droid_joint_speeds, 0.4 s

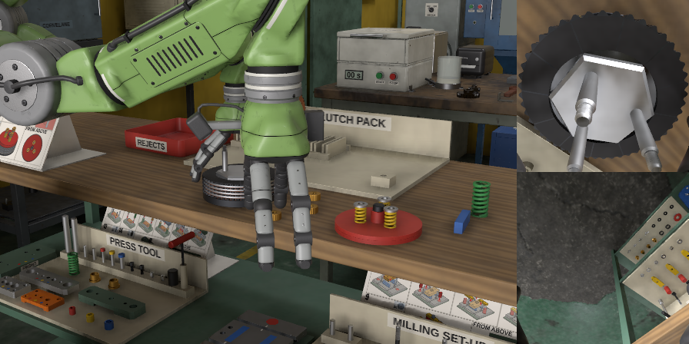R joints 27 -16 82 49 116 153 -1, 451 -383 1040, 0 0 -100, 1 100 0, 126, tips 18 -89 137, 18 89 137, -18 89 137, -18 -89 137. L joints -2 -24 66 65 51 -136 58, 455 179 943, 0 -1 -100, -100 -9 0, 126, tips 18 90 136, 18 -91 136, -18 -91 136, -18 91 136. Torso joints 810. Base. Camera 369 -1048 1302, 9 96 -28, 99 -10 -2

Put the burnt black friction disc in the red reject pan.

[0.00, 0.00, 0.00, 0.00, 0.02, -0.02, 0.02, 0.00, 0.000, 0.000, 0.000, 0.000, 0.000, 0.000, 0.000, 0.000, 0.000, 0.000, 0.000, 0.000, 0.01, 0.01, -0.03, 0.01, -0.02, 0.02, -0.02, 0.00, 0.000, 0.000, 0.000, 0.000, 0.000, 0.000, 0.000, 0.000, 0.000, 0.000, 0.000, 0.000, 0.002, 0.000, 0.000, 0.000]
